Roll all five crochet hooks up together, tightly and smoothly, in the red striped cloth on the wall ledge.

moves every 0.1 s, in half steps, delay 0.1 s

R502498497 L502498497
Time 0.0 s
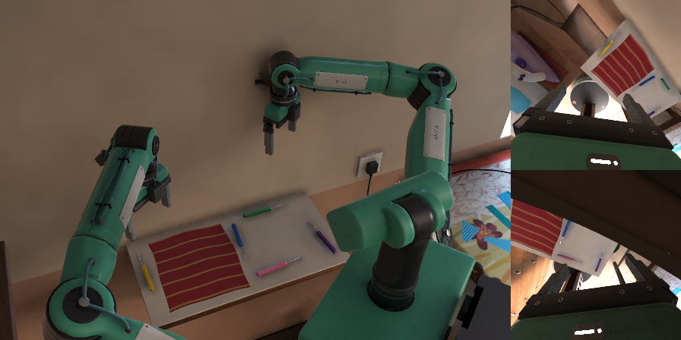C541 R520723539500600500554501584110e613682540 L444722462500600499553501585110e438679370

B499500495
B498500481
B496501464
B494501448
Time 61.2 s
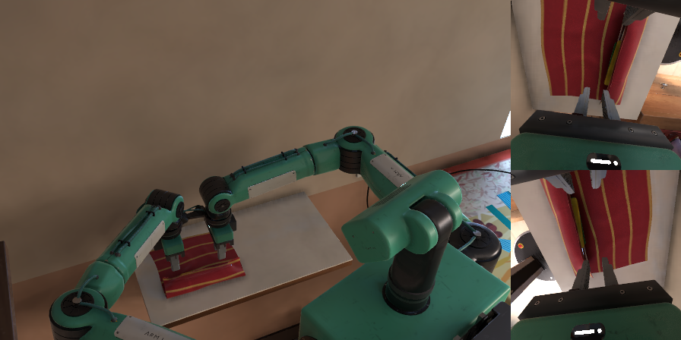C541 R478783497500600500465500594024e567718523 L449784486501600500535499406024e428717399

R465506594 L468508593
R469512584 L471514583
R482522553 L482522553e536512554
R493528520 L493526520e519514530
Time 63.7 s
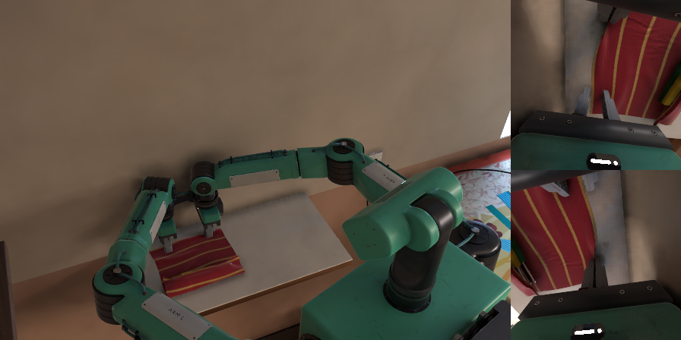C541 R470794519500600499465501594001e562724519 L442796506500600499535499406014e438724415

L501504498500500500493
L501504498500500500493
hold
L501504498501500498495
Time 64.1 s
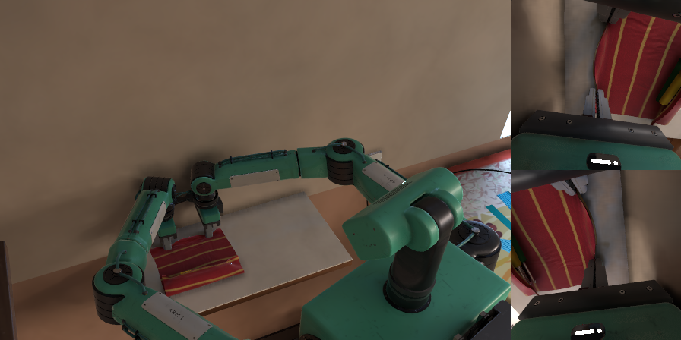C541 R470794519500600499465501594001e562724519 L442796506500600499535499406004e438724415

hold
L501504498500500500500
hold
hold
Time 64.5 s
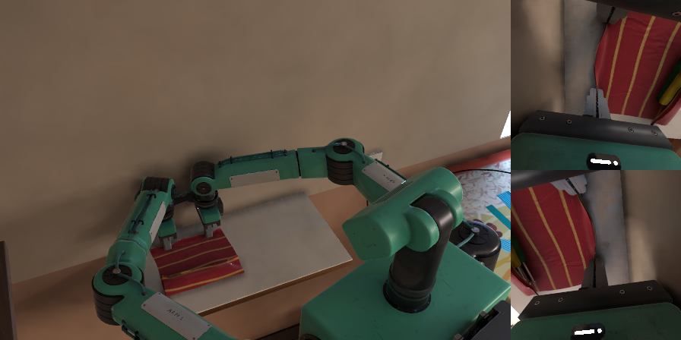C541 R470794519500600499465501594001e562724520 L442796506500600499535499406001e438724415

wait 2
R503502500 L500502497
R503498500 L500498497
R503488497 L501488496
R505476494 L504476493
R505470491 L505470491
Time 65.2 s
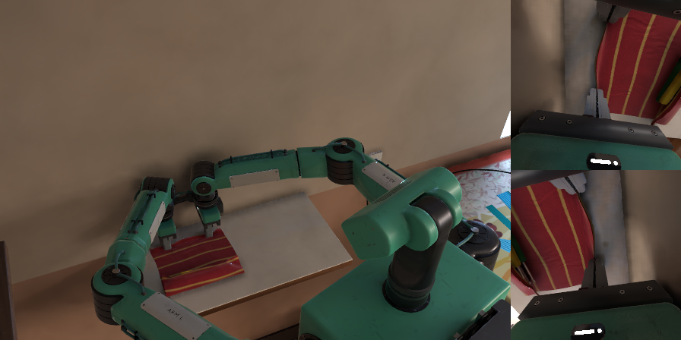C541 R470793519500600499465501594001e563723520 L441795506500600499535499406001e437723414

R505476494 L504476493
R503488497 L501486496
R501494498
hold
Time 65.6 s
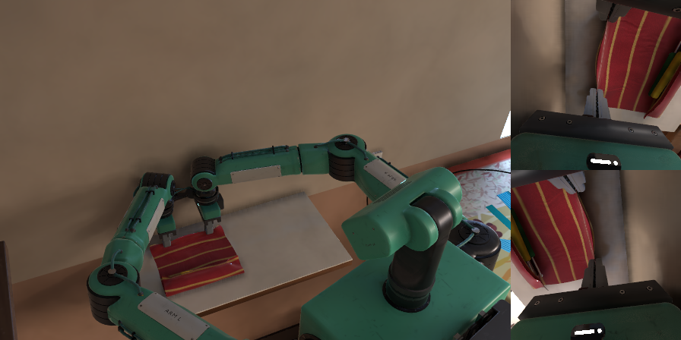C541 R470789518500600499465501594001e563722520 L442791505501600499535499406001e436721413

hold
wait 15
R503496497 L503496497
R508486488 L505486488
R511472475 L509474477
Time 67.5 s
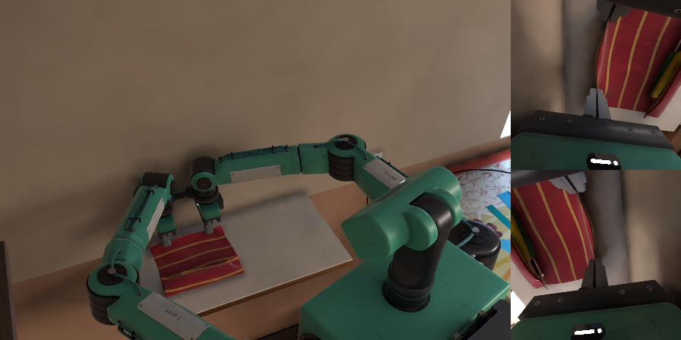C541 R470789518500600499465501594001e564721521 L442791505500600499535499406001e435721412

R518452457 L516456459
R523440441e512466508 L521446444e472470458
R529442428e512466508 L526446433e471466447
R532454422e509476505 L529456425
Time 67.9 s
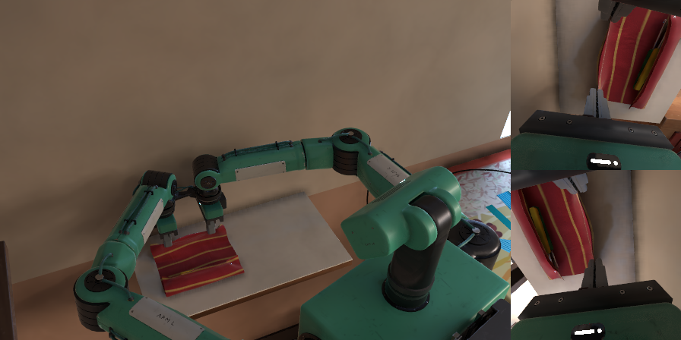C541 R474779508500600499465500594001e567715523 L445782496500600500535500406001e430715403

R533470418500500500500e507486504 L532472419
R534480413e500490500 L531482416
R534490413e498496499 L531492416
R533496415e491500495 L530496418
